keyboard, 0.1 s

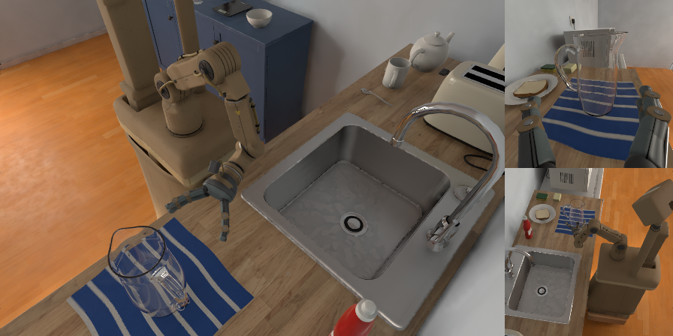R -129 579 357, -51 14 -85, -85 0 52, 106, tips 0 -72 118, 10 71 118, -10 70 118. Camera 724, -1 75 66, 100 1 0

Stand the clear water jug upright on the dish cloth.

> f1 s1
